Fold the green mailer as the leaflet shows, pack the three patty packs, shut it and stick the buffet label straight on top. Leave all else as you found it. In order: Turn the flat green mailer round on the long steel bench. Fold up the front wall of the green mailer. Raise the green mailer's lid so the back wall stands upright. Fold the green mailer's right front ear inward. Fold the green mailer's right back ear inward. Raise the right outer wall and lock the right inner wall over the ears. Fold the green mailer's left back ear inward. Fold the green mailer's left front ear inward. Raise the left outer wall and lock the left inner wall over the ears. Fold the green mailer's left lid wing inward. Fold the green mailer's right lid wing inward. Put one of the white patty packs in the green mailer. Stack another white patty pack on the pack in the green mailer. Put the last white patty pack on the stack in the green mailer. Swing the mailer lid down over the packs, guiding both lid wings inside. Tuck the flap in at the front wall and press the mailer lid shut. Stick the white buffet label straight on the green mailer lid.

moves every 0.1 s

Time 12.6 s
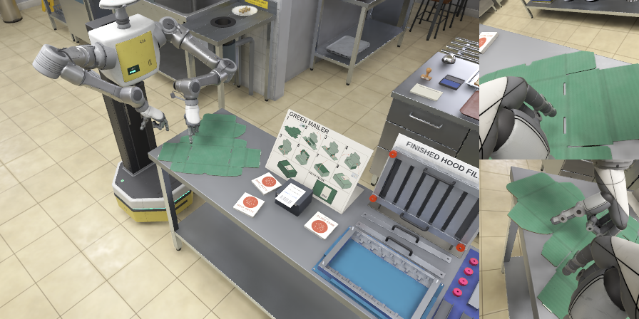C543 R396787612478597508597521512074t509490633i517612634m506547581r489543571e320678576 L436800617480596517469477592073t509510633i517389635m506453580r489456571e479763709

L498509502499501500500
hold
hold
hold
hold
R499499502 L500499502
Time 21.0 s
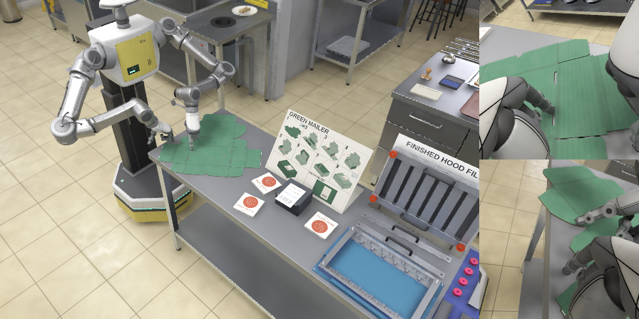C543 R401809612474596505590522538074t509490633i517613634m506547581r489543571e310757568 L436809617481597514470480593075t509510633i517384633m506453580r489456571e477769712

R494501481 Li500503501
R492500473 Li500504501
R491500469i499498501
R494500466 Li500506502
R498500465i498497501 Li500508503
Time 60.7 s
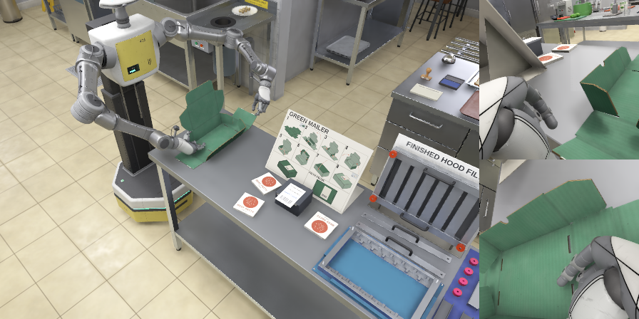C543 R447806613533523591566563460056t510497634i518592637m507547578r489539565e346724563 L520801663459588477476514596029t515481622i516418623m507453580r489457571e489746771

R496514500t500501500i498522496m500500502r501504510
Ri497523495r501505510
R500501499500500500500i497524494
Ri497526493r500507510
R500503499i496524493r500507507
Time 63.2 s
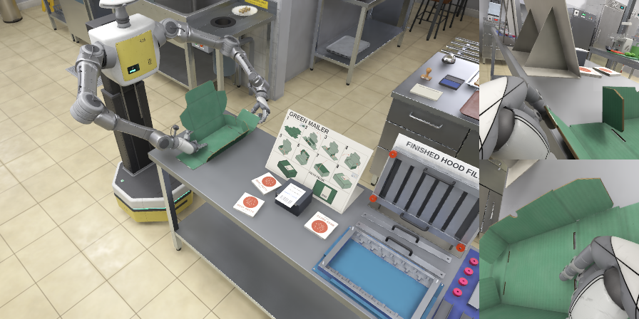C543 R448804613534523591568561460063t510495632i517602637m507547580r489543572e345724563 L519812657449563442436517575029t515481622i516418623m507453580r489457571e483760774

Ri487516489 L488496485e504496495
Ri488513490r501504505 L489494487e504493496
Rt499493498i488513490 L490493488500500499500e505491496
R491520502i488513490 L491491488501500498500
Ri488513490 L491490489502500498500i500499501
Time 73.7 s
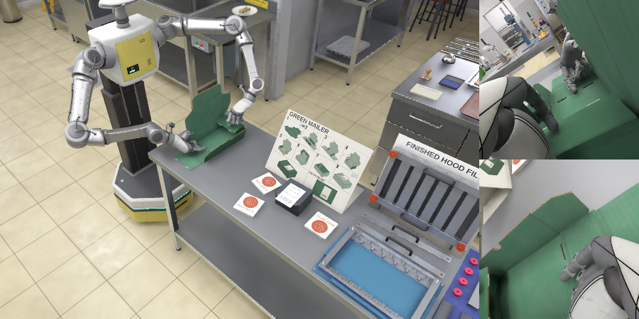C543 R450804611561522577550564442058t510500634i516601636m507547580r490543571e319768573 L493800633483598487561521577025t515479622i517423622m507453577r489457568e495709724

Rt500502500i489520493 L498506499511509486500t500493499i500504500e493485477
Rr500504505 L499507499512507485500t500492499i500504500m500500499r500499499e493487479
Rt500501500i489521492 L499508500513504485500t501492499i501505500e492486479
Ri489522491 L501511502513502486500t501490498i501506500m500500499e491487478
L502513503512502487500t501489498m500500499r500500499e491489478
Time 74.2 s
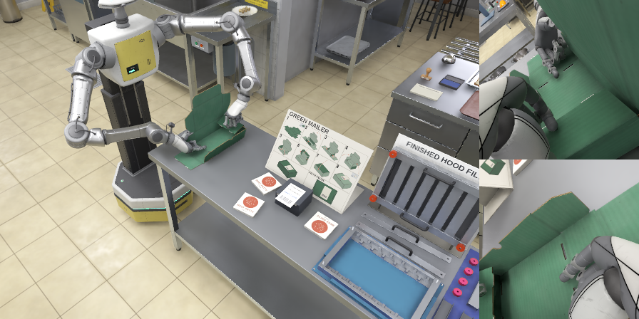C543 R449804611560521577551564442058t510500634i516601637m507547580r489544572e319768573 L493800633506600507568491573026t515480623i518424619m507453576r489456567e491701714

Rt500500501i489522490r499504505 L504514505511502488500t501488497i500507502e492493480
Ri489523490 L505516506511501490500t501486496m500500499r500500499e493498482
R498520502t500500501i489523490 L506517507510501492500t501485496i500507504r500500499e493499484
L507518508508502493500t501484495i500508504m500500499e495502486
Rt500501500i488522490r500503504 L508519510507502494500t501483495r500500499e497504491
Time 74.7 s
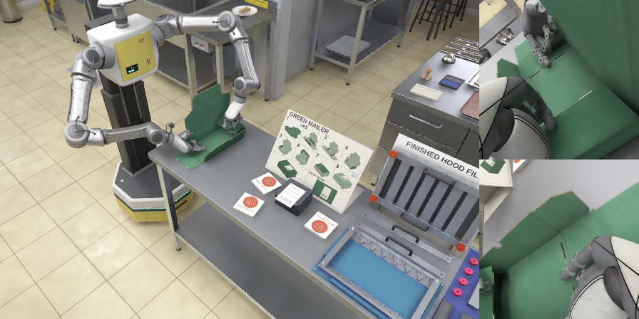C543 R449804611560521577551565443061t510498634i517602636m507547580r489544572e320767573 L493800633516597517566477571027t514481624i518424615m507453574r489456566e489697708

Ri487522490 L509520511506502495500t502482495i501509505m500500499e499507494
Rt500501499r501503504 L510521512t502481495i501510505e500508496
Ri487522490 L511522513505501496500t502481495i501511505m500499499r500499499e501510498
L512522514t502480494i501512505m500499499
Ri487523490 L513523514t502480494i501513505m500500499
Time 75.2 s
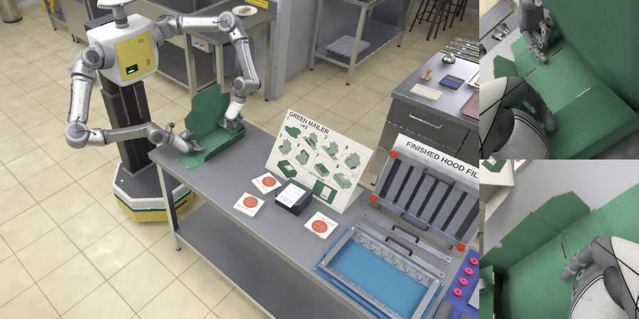C543 R449804611559521578552564443060t510499633i516603634m507547580r489544572e321767573 L494801634519596519565473571022t515478623i519428613m507452573r489455565e489699709

L511522512503501498500t502481495m500500499r500500499e503512502
L510523511502501500500t502481494i500506507m500500499e505516506
Rr501503503 L509522510498501503500t502480494i500504508m500500499e509523514
Ri487522491 L508520508494501507500t502479493i499503508m500500499r500500499e512531524
Rt500500501i488521492 L507519507490501510500t502479493i499501509e512534527
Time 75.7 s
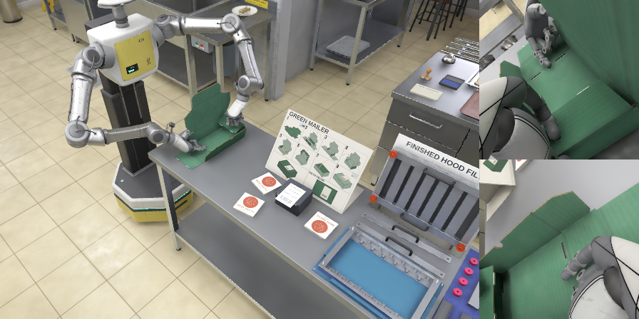C543 R450804612559521578552564444060t510499633i516603635m507547580r490544572e321767573 L495800636511599511568485572007t516471621i522443609m507452571r489455563e493705716

Ri488521492 L505518505488501512500t502479493i499500509m500500499e510536527
Ri488521492r500502503 L504517504488501513500t502479494i499501509
L503516503487501513500t502479494r500499499
Rt500502500 L502515502486500513500t502479494i499500509m500499499
Ri488523489 L501516501486500513500t502478493i499501508
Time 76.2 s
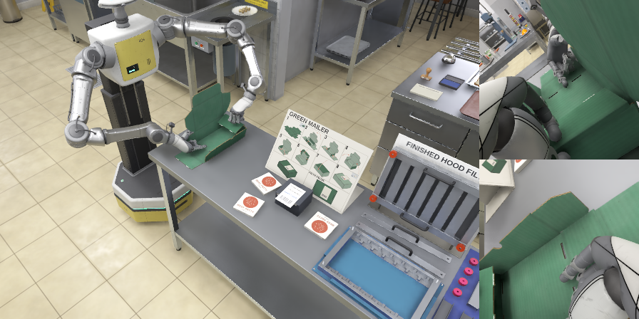C543 R450804612560520577551564443060t510498634i516601637m507547580r490543572e320768573 L495799636489598487567517572005t516470621i522444611m507452570r489454562e496719730

Rt500503500 L501516500491501510500t502477492i499502506r500500499
Ri488524488r499503503 L500517499496501505500t502480494i499501506
Ri488525487 Lt501484495i499498507
Ri489522488 Lt500488497i498495508m500501501r500500501
Ri489520489r500502503 Lt500492498i497492509m500501502r500501502
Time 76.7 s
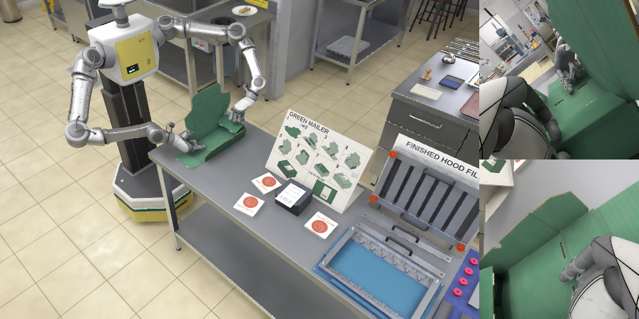C543 R449804612560521577551564443059t510499634i517601637m507547580r489544571e320768573 L495799636483597481566526570006t517469621i521443612m507452570r489454561e496724733

Ri489518489 L500520499503501498500t500496499i497489510m500501503r500501503
Ri489515489 L500522499506501494500t500498500i497488511m500500504r500501504
Ri489515490 L501523500509500492500
L502523501510500492500
L503524503510500492500t500498500m500500502r500501502
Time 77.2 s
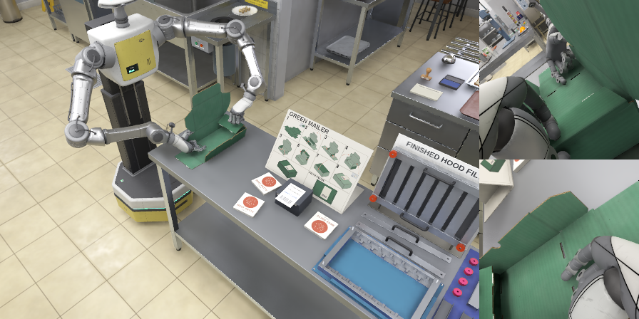C543 R450804612559521578551565443059t510498634i516601633m507547580r489543571e320767573 L496800636493599492568510572005t517469621i522443609m507452574r489455566e496718729

Ri489516495 L503523504509501491500t500497500i497489513
L504523505509501491500t500496500
Ri489517496 L505524506509501491500t500496500i497490514
Rr500503504 L505524507510500491500t500495499r500500499
Ri489518495 L506524508510500491500t500494499i497491514m500500499
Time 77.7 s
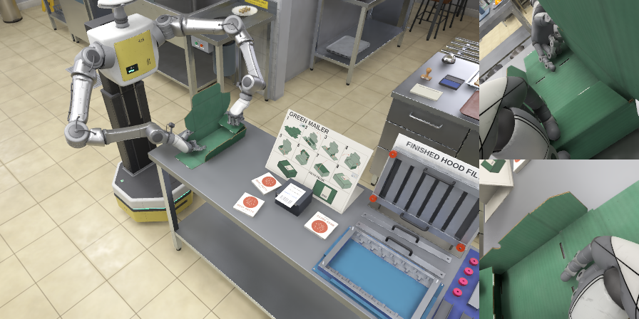C543 R449804612560521577551565443059t510499634i516601635m507547580r489543571e320768573 L496801637506600506568491572004t517468622i522444608m507453576r489456568e494709721

Ri490518494 L507524508507500494500t500493498i497492514
Ri490519494 Lt500492498r500499499
Rr500504504 Lt500491497i497493513m500500499
Rt500501501i490520493 Lt500490497
Ri490521492 Lt500490497i497494513r500500499
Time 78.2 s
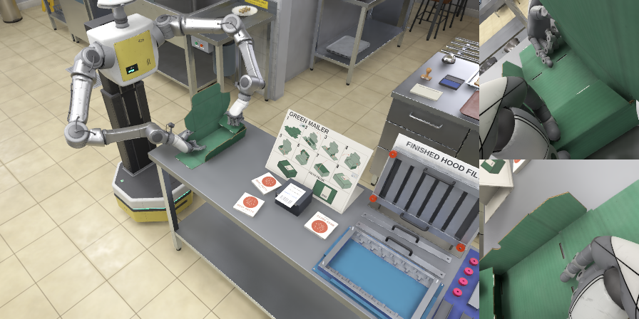C543 R449804612560520577551565443060t510498634i516601636m507547580r489544571e320768573 L496800637511599511568485572003t517467622i522444608m507453574r489455566e493706718

Rr501503504 L506525508499501501500t501489497m500500499
Ri490522491 L505526507495501505500t501488496i498495512m500500498r500500498
Rt500502500 L504527506493501507500t501487495i498496512m500500497r500499498
Ri491523492 L503527505493501508500t501486495m500500497r500499498
L502526504493501508500t501486496m500500497r500499498
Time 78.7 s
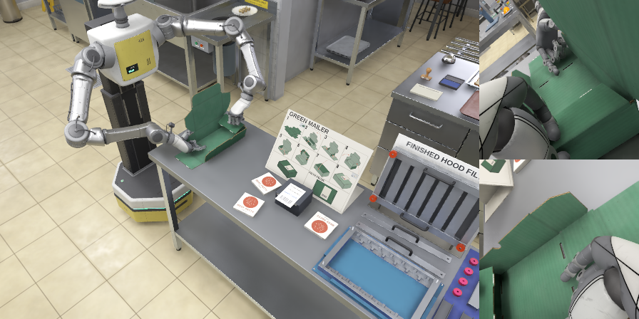C543 R449804612560521578551565443059t510499634i516601636m507547580r489544571e320767573 L496801636500600500569500573004t517469621i522445608m507453571r489454563e495712724

Ri491524491 L501526503492501508500t501486497m500499497r500499497
L500526502492502508500t501486497i498495513
Ri491526489 L499526501492502509500t501486497
L499526501494501507500t501486497
Ri492527488 Lt501487498i497494513
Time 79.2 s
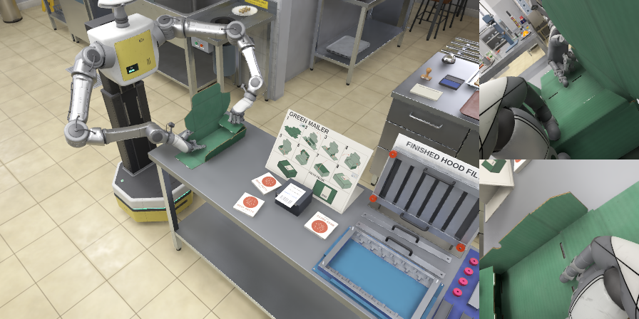C543 R449804612560521578551564443059t510499634i516600637m507547580r489544572e320767573 L495800636489599488568516572007t516470621i522444609m507452568r489454561e496721729

Rt500501499i492526488 Lt501491500i497491514r500500501
Ri492524489 Lt500494500i496489514m500501502r500501502
Ri493522489r500502503 Lm499501504r500501503
Rt500499500i493520490 L499526501m499501504r500501503
Ri493517490 L503504498500500500500m500500504r500501503
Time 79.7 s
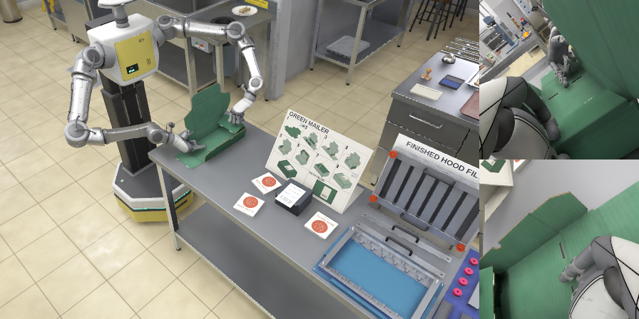C543 R449804612560521577551565443058t510500633i516600638m507547580r489543571e320767573 L495800636488599488568516572006t516471622i522444608m507453572r489455564e496721729

Rt500498500i493516490 L501510499m500500503r500501503
L499521500499501501500i497491511m500500503
L497522502r500500502
Rt500501501i492518496r500504505 L497519502r500500501
Lm500500501
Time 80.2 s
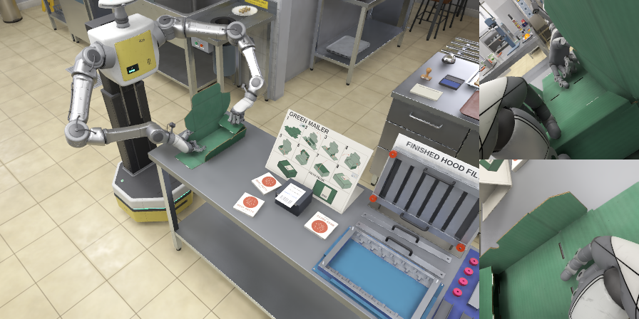C543 R449804611559522578550565443061t510497633i517600633m507547580r489543570e320767572 L495800635488598487568518571010t516471622i520438615m507453576r489456567e496721730

Ri491519496
Ri492519496r500504505
Rt501503500i492520495
Rr500504505
Ri492521494 L498520502502501498500
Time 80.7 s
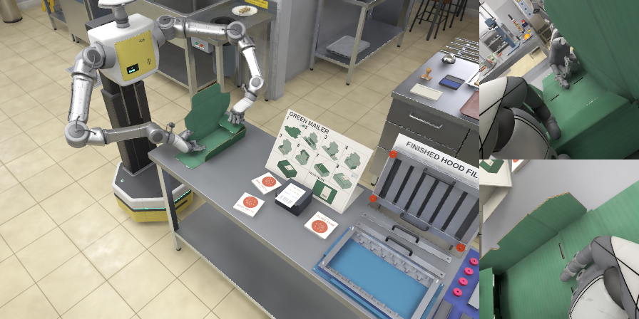C543 R449804611560521577550565443059t510498633i516600635m507547580r489543571e320768573 L495800635488598487568518571010t516471622i520438615m507453576r489456567e496721730

Rt500502500 L499522502505501495500
Rt500502501i491522493 L499523503507501493500
Ri491523492r500504505 L500524504508501493500
Ri491523491 L501524504508501493500
Ri491524490 L502524505508501493500
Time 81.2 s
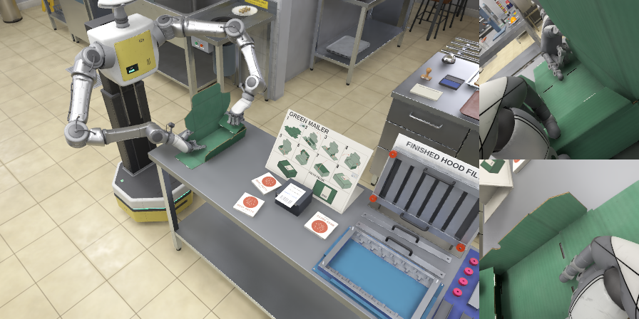C543 R449804612560521577551565443059t510499634i516600637m507547580r489544572e320768573 L495800635498600498569503572009t516471622i521439613m507453576r489456567e496716725

L503524506508501493500
Rt500501500i491525489r500504504 L503524506508501493500t501491499
Ri491525488 L504525507508501492500t501490498i498496510m500500499
Ri492523489 L505524508508501492500
Ri492521489 L506524508506501494500t501489497i498497510r500500499
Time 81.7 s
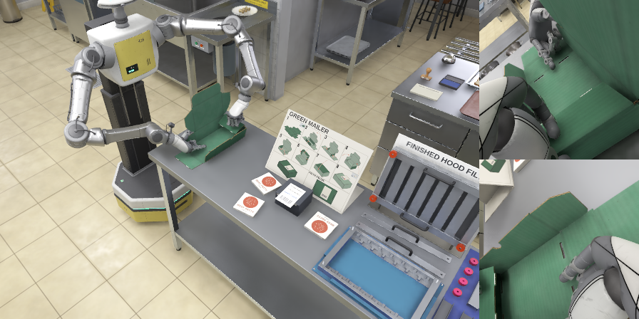C543 R449804612560520578551565444058t510499634i516601637m507547580r489544572e320767573 L496801635509599509568487572009t516472622i521440611m507453575r489456567e494708719

Ri492519490 Lt501488497m500500499
Ri493516490r500503504 Lt501487497i498498511
Rt500500499 L506523509t501486497r500500499
Ri492515491 Lt501486496i498499510m500500499
Ri492515494 L505524508499502502500t501485496r500500499
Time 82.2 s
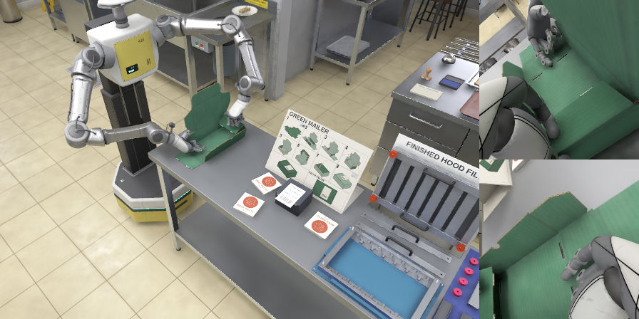C543 R449804612559521578551565443059t510499633i517601633m507547580r489543571e320767573 L496801635511599511568485572009t516471622i521440611m507453574r489456566e493707718

L504525507496502505500t502484496i499500510m500499498r500499499
Ri492516496 L503526506493501508500t502483495m500499498r500499498
Ri492517496 L502526505492501509500t502482495i499501509m500500497r500499497
Rt500499501 L501526503492502509500t502482495m500500497
Ri492518496 L499526502492502508500t502483496m500500497r500499497
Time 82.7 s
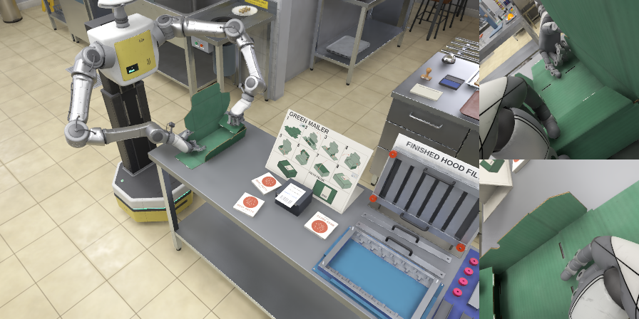C543 R449804612560522577550565443060t510498634i516601634m507547580r489543571e320767573 L495801635497600497569504572010t516472621i521440611m507452570r489454562e495715724

L499526501492501508500t502483497i499501509m500499498
L498526500492501509500t502483497m500499498
Rt501502500i492519494 L498526500494502507500t501486499i498498510
Ri492519494 L498525500497502504500t501489499i498495510m500500501r500501501
Rt501503500r501504505 Lt501490500i498493511m500501503r500501503
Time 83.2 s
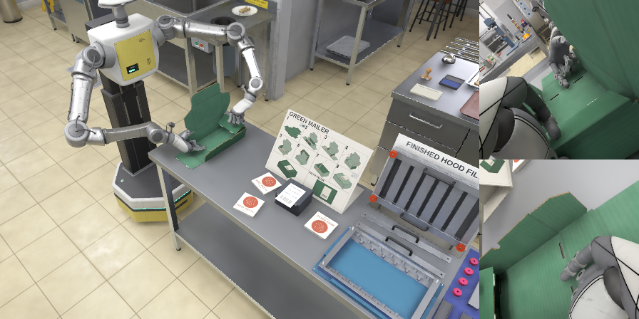C543 R449804612560521577550565443060t510498634i516601635m507547580r489544571e320767573 L495801634488598487568518571012t516474621i521440612m507451568r489454561e496723729

Lm500501505r500501504
Ri492519495
Rt500501501 Lt501490499m500500503r500501502
Rr500503504 Lt501490499
L501507498500500500500m500500502r500501502
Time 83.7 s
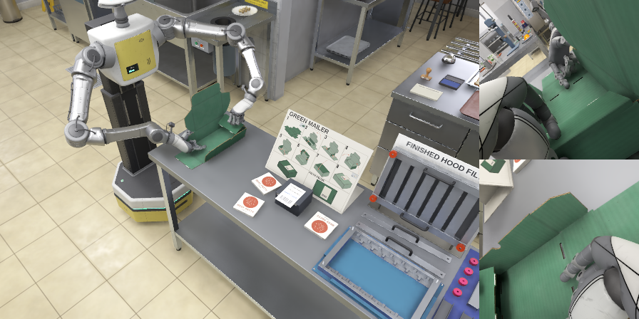C543 R449804612560521577551564443060t510498634i516601636m507547580r490544572e320767573 L495801634488598487568518571012t516475622i521441612m507452574r489456565e496723729

Ri493520493 L499515499501501500500
L497520499i498494508m500501502r500500502
Ri493522492 L497518500t501489498
L498516500
Rt501503500i493523492 L498515500
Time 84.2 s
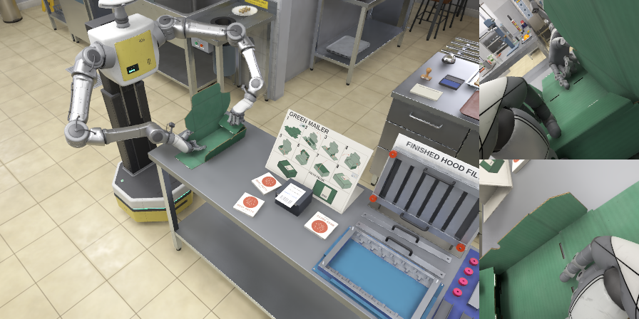C543 R449804611560521577550565443060t510497634i516600636m507547580r490543571e320767573 L495800634488598487568518571014t515475622i520436618m507453576r489456567e496722729

hold
Ri492524491
hold
Ri492525490 L498517500502501499500
Ri492526490 L499520501505501496500
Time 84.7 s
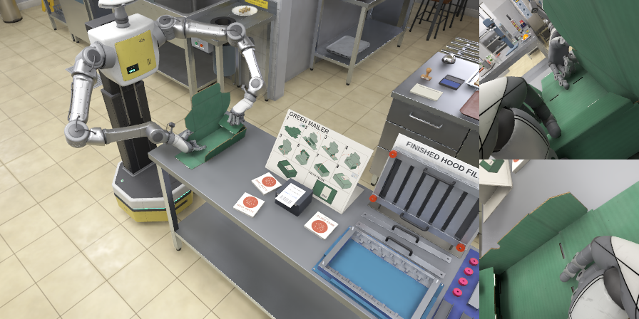C543 R449804611560521577550565443059t510499634i516601636m507547580r490543571e320767573 L495800634488599488569517571014t515475622i520436617m507453576r489456567e496722729

L500522502507500494500
Ri492527490 L500523503508500493500
Rr499504504 L501523504509501493500
L502524505509501493500
Ri492527489 L503524506509501492500
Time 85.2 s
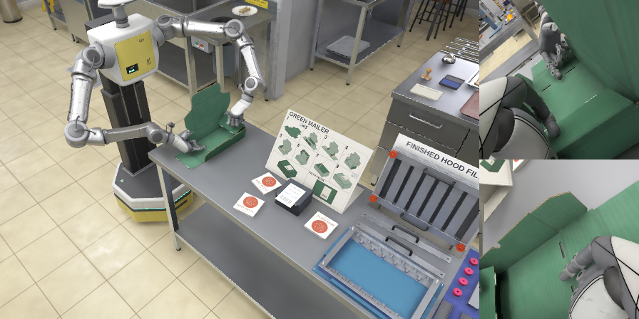C543 R449804612560521578551565443059t510499634i517601636m507547580r489544571e320767573 L495801634498600499570502572014t516475623i520436615m507453576r489456567e495716723

Rt500501500i491528488 L504525507509501492500
L505525507509501492500
Rr501503504 L505525508509501492500t502487497i499500508
Rt500500501 L506524509507501493500
Rt500499500i490528488 Lt502486497m500499499r500500499
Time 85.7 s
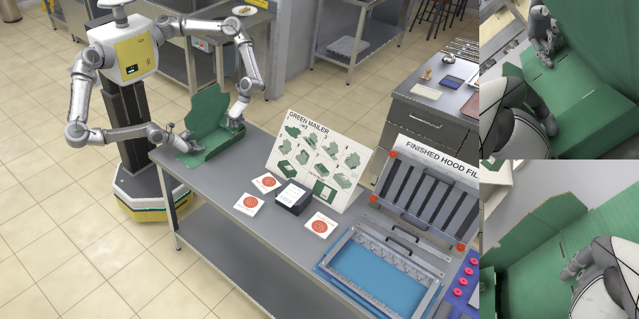C543 R449804612559521578551565444060t510499634i517602635m507547580r489544571e320767572 L495802634510599511568485571014t515475623i520436612m507453576r489456567e493709717

Lt502485496i499501509
Rt500501500 Lt502484496
Ri490528489 Lt502483496i499502509m500500499r500500499
L506524509500502500500t502483496i499503509
Ri489527489 L505525508497502503500t502482495i499504509m500500498r500499498
L504526507494501506500t502481495m500500498
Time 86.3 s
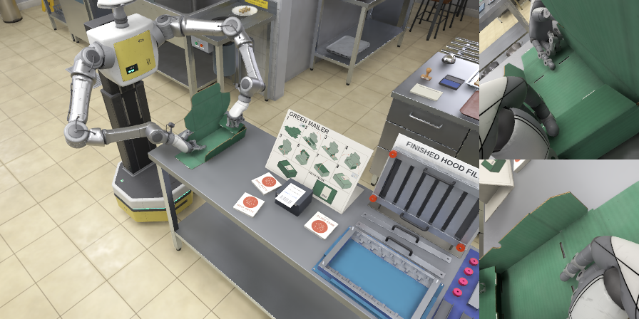C543 R449804612559521578551565444060t510499634i516602636m507547580r489544572e320767573 L495802634507599507569490572014t515475623i520436612m507452573r489455565e494710718

Ri490528488 L503526506493501508500t502480495i499505508m500500497r500499498
Ri490528487 L502527504493502508500t502479495m500500497r500499498
Rr501502503 L500527503492502508500t502479495i500506507r500499497
Ri490529487 L499527501492501508500t502480496i500505507m500499498
L499527500492501508500t502482497i500503507m500499498
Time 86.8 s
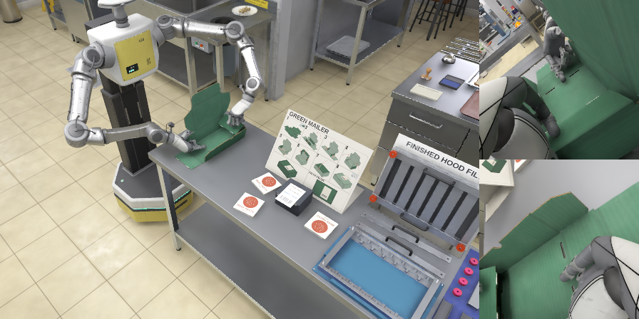C543 R449804612560521578551564443060t510499634i516601637m507547580r489544572e320767573 L495801634493599492568510572016t515476622i520437614m507452570r489454562e496719726

Ri490527487 L498527500494502507500t502485498i499500507m500500499
Ri490525488 L498526499497502505500t501488500i498498508m500501502r500501501
Ri491524489 L498526499m500501504r500501503
Rt500501500
Lt502487499m500500503r500501503
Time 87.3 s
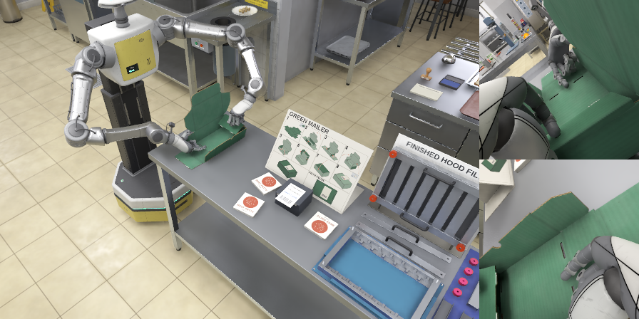C543 R449804612559522578551564443061t510498634i516602635m507547580r490543572e320767572 L495801634488598487568517571016t515477622i520437615m507453572r489455564e496724728

Ri490524491r500502503 Lt502487499
L498525499t502487499
Ri490525491r500502502 L502505497500500500500t502487499m500500501r500500501
Ri490525490 L500513498t502487499m500500502r500500501
L497520498500501500500r500500502
Ri489526489r499502503 L496519501
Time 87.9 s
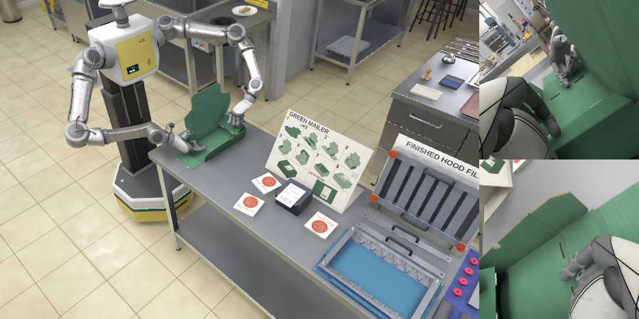C543 R449804611560521577551565443060t510498634i517602636m507547580r490543571e319767573 L495801633488598487568518571018t515477623i519432620m507453575r489456567e496723729

Ri489527489 L496515500t502487498
Rt500502500r499503503 L497514500t502487498
Ri488527488
Ri487528488r500503504
hold
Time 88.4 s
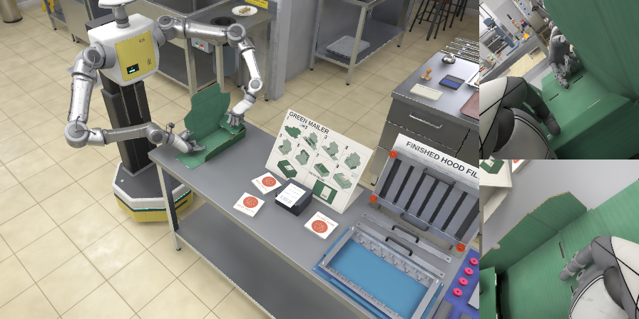C543 R449804611560521577551565443060t510499633i518602636m507547580r489543571e319768573 L495801633488598487568518571020t515477622i518430621m507453576r489456568e496723729

hold
Ri486528487 L498517501504501498500
Ri486529486 L499520501507501495500
L500522502508501493500
Ri485528486 L501523503508500492500
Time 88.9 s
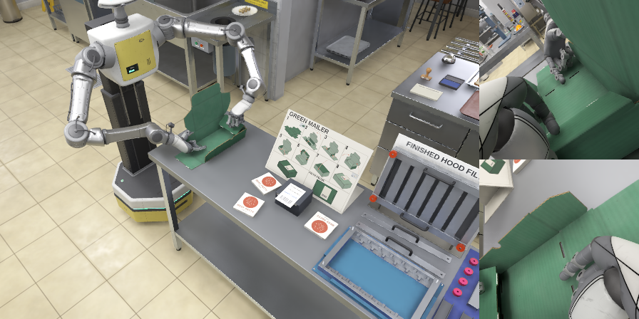C543 R449804611560520577551565443060t510499634i517603636m507547580r489543571e319768573 L495802633494600493569509572020t515477622i518430619m507453576r489456568e496721726

Rt500500501 L502524504509500492500
Ri485527487 L503525505509501492500
Ri484526487 L504525506509501492500
Ri484526487 L505525507510501492500
Rr501503503 L506525508510501492500
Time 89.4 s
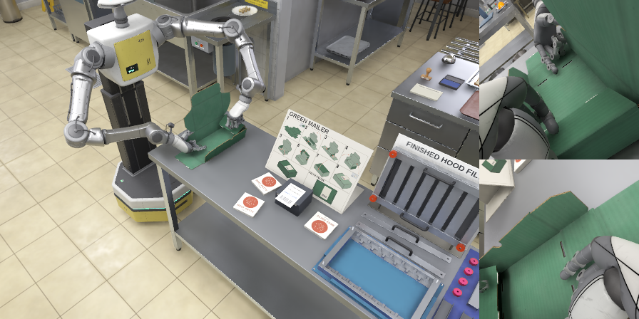C543 R449804611559520578552564444062t510498634i517604635m507547580r489544572e320767573 L495802633505600505569492572020t515478623i519430616m507453576r489456568e494714720

Ri483526487 L507525509509501492500
Rt500502500 L507525509507501494500t502484497i500505506
hold
Rr500502503 Lt502482496i500507507m500500499r500500499
Lt502482496i500507507
Lt502481495i500508506
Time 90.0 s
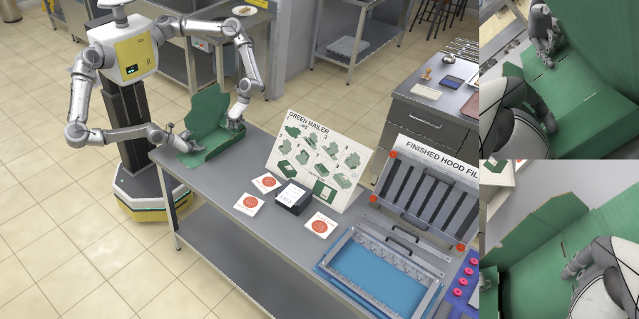C543 R449804611559520578552564444061t510499634i516604635m507547580r490544572e320767573 L495802633510599510568486572020t515478624i519430615m507453575r489456567e493710717

L506525509500502501500t502480495i500509506m500500499r500500499
Rt500501499 L505526507496502504500t502479495m500500498r500500498
Rr499502503 L504526506494501506500t502478494i500510505
L502526505494501507500t503478495i501511505m500500497r500499497
L501526503494502507500t503477495
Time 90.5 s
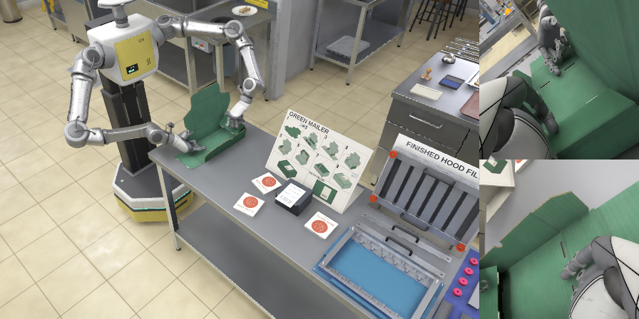C543 R449804612560520577552564443059t510500633i517604635m507547580r489544572e320768573 L495802633500600499569501573020t515477622i519430616m507453572r489455564e495716722

Rt500499500 L500526502494502507500t502479496m500499497r500499498
Ri483525487 L499526501494502508500t502483498i500507505
L498526500494501508500t502487499i500504505m500500501r500500501
Rt500499500 L498526499497501505500t502486499m500501503r500501502
L498525499
